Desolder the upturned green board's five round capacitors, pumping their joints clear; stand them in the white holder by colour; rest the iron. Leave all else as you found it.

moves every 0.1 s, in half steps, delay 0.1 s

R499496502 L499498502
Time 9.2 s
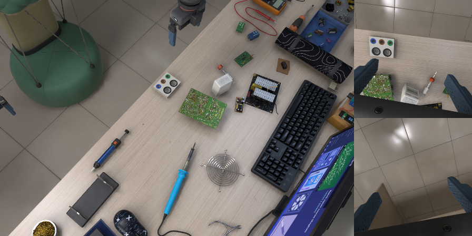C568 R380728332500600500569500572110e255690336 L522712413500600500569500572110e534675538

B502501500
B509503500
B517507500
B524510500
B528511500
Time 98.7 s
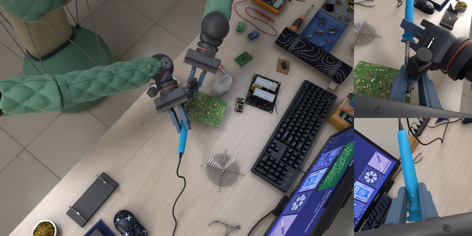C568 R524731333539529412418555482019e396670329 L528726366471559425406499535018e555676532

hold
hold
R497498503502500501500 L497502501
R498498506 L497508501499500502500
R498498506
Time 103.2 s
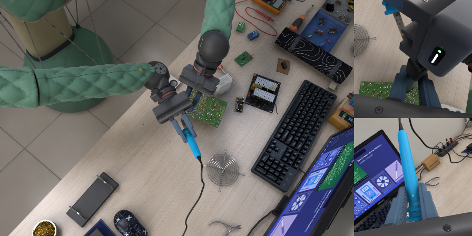C568 R526712319550516415416531456019e387654330 L525726351474582450414504551018e549663504

R488460493e502488505
R469470485
R456494480499502497500 L499496502
R471532487512506491500 L504500506491494507500
R498554506520512486500 L509502512480488514500
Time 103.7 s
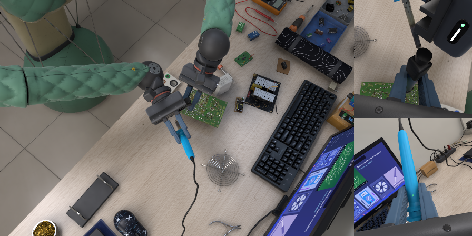C568 R520709316549514414415530456019e382651329 L525724351473581448414504551018e549663505

R517566519523516483500e552564502 L516504521474484518500
R520566522526518482500 L515502523472484518500
R516564521526516482500 L514500520474484518500
R512560519523514483500 L513500517475486516500
R506542517515510488500 L507502511483490511500
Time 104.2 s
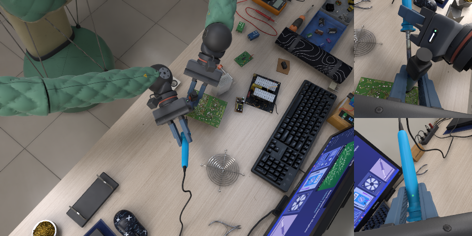C568 R524726320540527412416550477019e390664328 L529725355471563428407500538018e553673519

R503520516 L502506505492496505500
R498502510501500498500
hold
hold
R498496499
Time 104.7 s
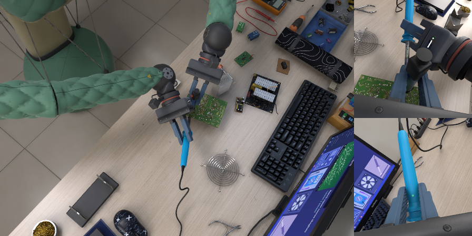C568 R525731323538529412418554482019e393670328 L530726356471558424406498535018e554678524

hold
hold
R497498501 L496502501502502501500
R497500503 L493508502503504499500
R496500505 L495506502502504501500
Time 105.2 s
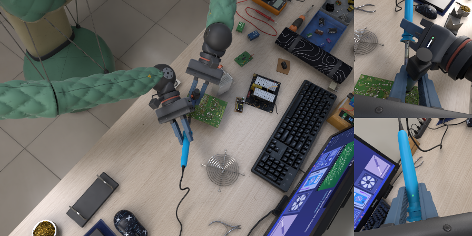C568 R525731323538529412418554482019e393670328 L530727356470559425407498536018e554678523

R498498506 L497500501499502502500
hold
hold
R497498503
hold
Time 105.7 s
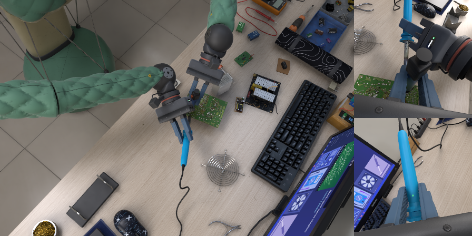C568 R525731324538529412418554482019e394671328 L530728357468558425407497537018e555680523

hold
hold
hold
hold
hold
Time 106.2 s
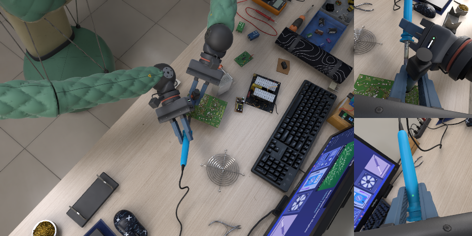C568 R525731324538529412418554482019e394671328 L530728357468558425407497537018e555680523

hold
hold
hold
hold
hold
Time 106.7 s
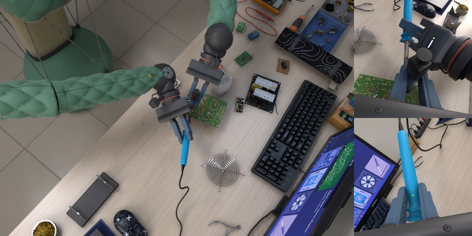C568 R525731324538529412418554482019e394671328 L530728357468558425407497537018e555680523

hold
hold
hold
L492500497502500494500
L489500496504500489500
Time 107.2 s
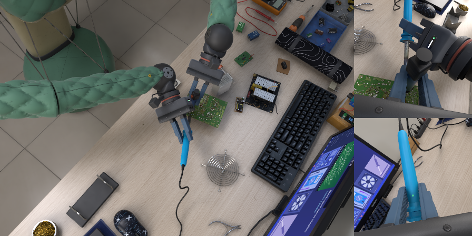C568 R525731324538529412418554482019e394671328 L530728357468558425407497537018e555680523

hold
R497496501
R498490499 L499492502498500506500
R498480495497500501500e507492505 L504486501499500508500
R489448483489494507500e491470501 L498484495508506501500e496504471
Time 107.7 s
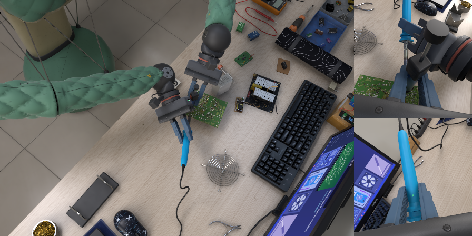C568 R525731324539529413418554481019e393670328 L529727356470560426407499537018e554677522

R482416474480488514500e475448499 L488484485517512487500
R474398465474484518500e464436500 L480486480525516479500
R474400465474484518500 L482488480527516478500
R476400466474484518500 L485490482528516481500
R484408473475486516500 L489490483526514482500
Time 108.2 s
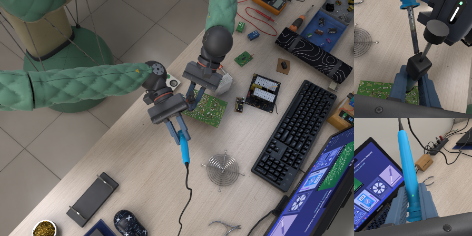C568 R521710316546518413415538463019e384656328 L527725352470575441412502548018e552670512

R508438495483492511500e502470511 L491492490516510487500
R534478519e543494518
R538518529e557520514 L501498503
R524548522e547538505
R513562517e540548500
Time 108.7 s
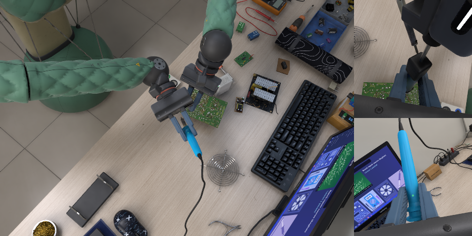C568 R526703317549514414415529456019e384648330 L526724351472582450415503553018e549664504

R508562518498500499500e542546502 L494492498500500500500
R503540514
R499514508
R494480500
R488462493 L494482498
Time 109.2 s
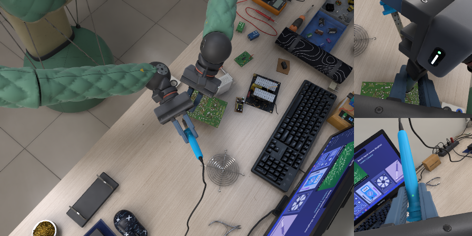C568 R527712319550516415416530456019e388654330 L526726351472583451415503553018e549665504

R469472485
R456496480499502497500 L499496502497498501500
R472528490510506491500e496532488 L504502506491494507500
R498552506520512486500e531550496 L510502512480488514500
R517564519525516484500e549564501 L514502520475484516500
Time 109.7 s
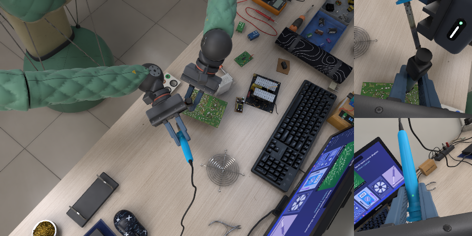C568 R522712316548515414415534459019e383653328 L526724351471579447414503550018e550665506

R518568521526516482500e547572500 L518502521472484518500
R516566521526516482500e547568505 L514500520474484518500
R513562517523514483500 L513500517475486516500
R510544519515510488500 L506504513483490513500
R503520516507504494500 L501504504
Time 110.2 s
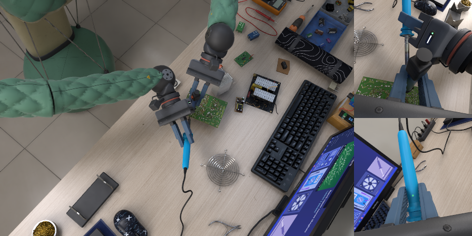C568 R526729321539528412417553480019e392667328 L530726356470561427407499538018e554676521

R498502510 L498502499
hold
hold
hold
hold
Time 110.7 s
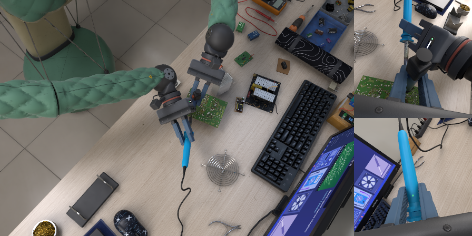C568 R526731323539529413418554482019e394670328 L531726356469559425407498537018e554679523

hold
L497498501
hold
hold
hold
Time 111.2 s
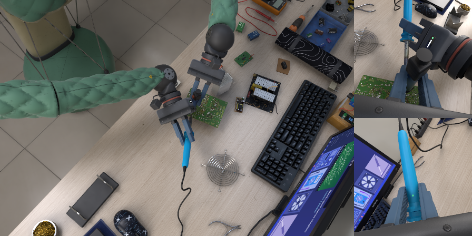C568 R526731323539529413418554482019e394670328 L531727356469559425407498537018e554679523

R497498501 L496502501
R497498503 L495506502500502500500
R496498505
R498498506 L499500502499500502500
hold
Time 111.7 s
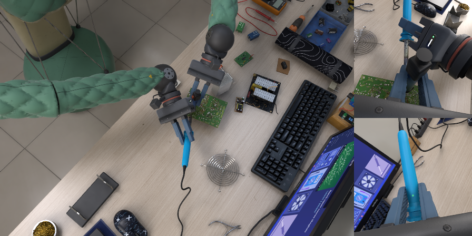C568 R526731323539529413418554482019e394670328 L531728356468559425407498538018e555680523

hold
R497498501
hold
hold
hold
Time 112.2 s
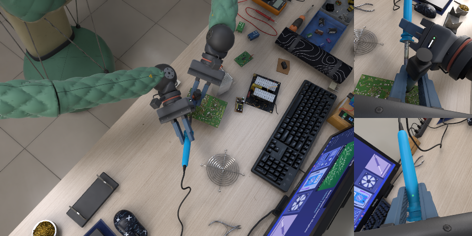C568 R526731324539529413418554482019e394670329 L531728356468558425407497538018e555681523

hold
hold
hold
hold
hold
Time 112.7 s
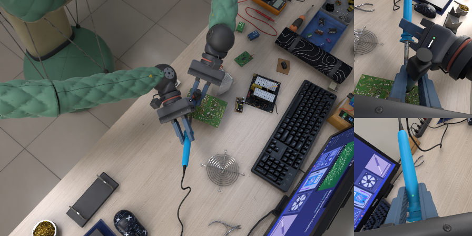C568 R526731324539529413418554482019e394670329 L531728356468558425407497538018e555681523

hold
hold
hold
hold
hold
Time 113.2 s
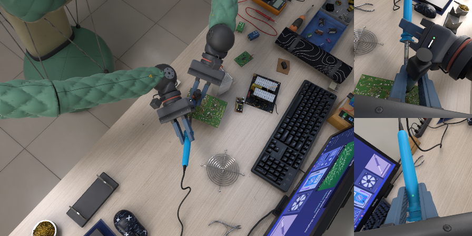C568 R526731324539529413418554482019e394670329 L531728356468558425407497538018e555681523

hold
L492500499503500492500
L488500498505500487500
hold
R497496501 L494498498
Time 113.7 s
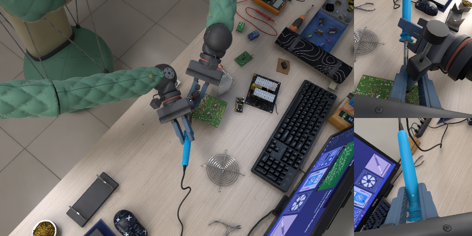C568 R526731324539529413418554482019e394670329 L530728356471561426407502537018e554678522

R498490499 L500492500498500506500
R499484497 L504486501496500511500
R497486497 L503486503
R496492499500502500500 L499490502
hold
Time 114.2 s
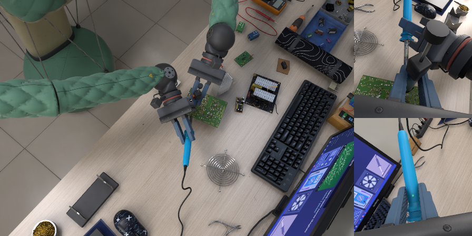C568 R527730323539529413418554482019e394670329 L531726356468558425407498538018e555680523

hold
hold
hold
R496488494 L499488508e500508494
R494478487 L499480519e501500509
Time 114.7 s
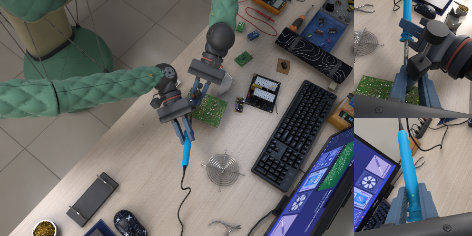C568 R526730323538529412418554482019e394670329 L531726356468558425407498538018e555680523

R494464476 L503468533e502500518
R492462469504502501500 L504464542e502500529
R490476462514508509500 L505462540e502502529
R488500457525512518500 L504468536e502504524
R489522453536518524500 L502472529e501504520
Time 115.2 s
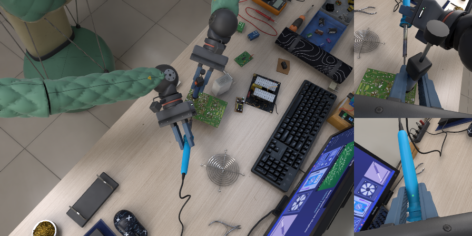C568 R525724316534536413415551488019e390666328 L532719365468558425407498537018e555676532

R488538451543522528500 L502476529e501504515
R487542453546524532500 L500478534e501502522
R485542454548526532500 L499480544499498502500
R485540458547524530500 L496486556497496501500
R486540463543522528500 L495492566497494501500
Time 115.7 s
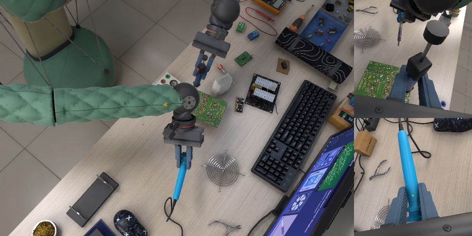C568 R523734303502572431406525522019e395670329 L533714374469558425407497536018e555674541

R488544468536518524500 L494496574497492501500
R489546477527514519500 L493498576499492502500
R492552486516508510500 L493498576498492499500
R494552493507504505500e535540515 L493496572498494499500
R496540499 L493496555499496502500
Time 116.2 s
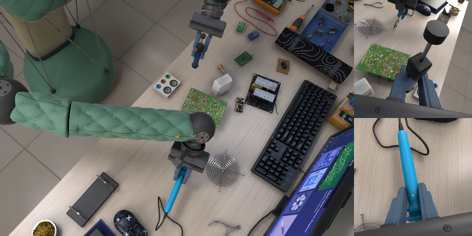C568 R521747297481586452407501538019e404680333 L532714393474556421405498530018e553674561

R498526499 L495498537499496502500
R498514499 L498498518500498500500
hold
hold
hold
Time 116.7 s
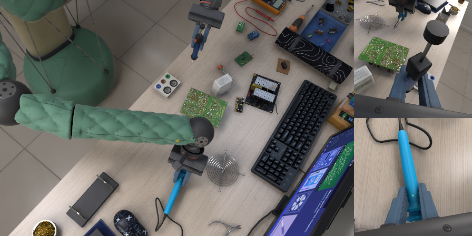C568 R521753297481586452407501538019e405683333 L532714400475555421404497528018e551675570

R497506503 L496498501
R497514503
R497520503
R499518502
R497514501
